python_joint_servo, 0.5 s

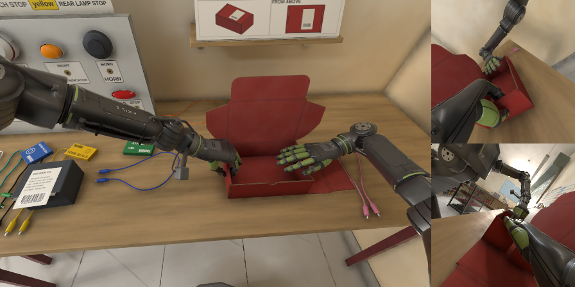R joints 40 48 -38 53 125 -103 -100, 423 -310 8, -17 52 -84, -8 84 53, 28, tips 50 103 78, 26 139 103, 5 153 101, -18 145 98, -40 122 86. L joints 106 11 -135 95 14 13 82, 431 -78 50, 1 -21 -98, -5 98 -21, 3, tips 14 -38 123, 23 -56 124, 6 -57 124, -10 -43 56, -22 -42 51. Torso joints 396. Base. Camera 100 -8 545, 67 -7 -74, -11 -99 0
right.servo_j([0.706, 0.838, -0.666, 0.934, 2.188, -1.794, -1.739])
right.gripper.move(0.028)
right.move_thumb(0.050, 0.103, 0.078)
right.move_index(0.026, 0.139, 0.103)
right.move_middle(0.005, 0.153, 0.101)
right.move_ring(-0.018, 0.145, 0.098)
right.move_little(-0.040, 0.122, 0.086)
left.servo_j([1.853, 0.200, -2.359, 1.652, 0.241, 0.228, 1.433])
left.gripper.move(0.003)
left.move_thumb(0.014, -0.038, 0.123)
left.move_index(0.023, -0.056, 0.124)
left.move_middle(0.006, -0.057, 0.124)
left.move_ring(-0.010, -0.043, 0.056)
left.move_little(-0.022, -0.042, 0.051)
torso.move(0.396)
base.move(0.000, 0.000, 0.000)

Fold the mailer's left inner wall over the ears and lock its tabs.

right.servo_j([0.705, 1.100, -0.606, 1.408, 2.166, -1.549, -1.422])
right.gripper.move(0.029)
right.move_thumb(0.056, 0.104, 0.075)
right.move_index(0.026, 0.144, 0.097)
right.move_middle(0.005, 0.154, 0.101)
right.move_ring(-0.018, 0.144, 0.098)
right.move_little(-0.040, 0.123, 0.085)
left.servo_j([1.843, 0.200, -2.358, 1.647, 0.241, 0.228, 1.430])
left.gripper.move(0.001)
left.move_thumb(0.017, -0.055, 0.118)
left.move_index(0.021, -0.048, 0.121)
left.move_middle(0.006, -0.052, 0.121)
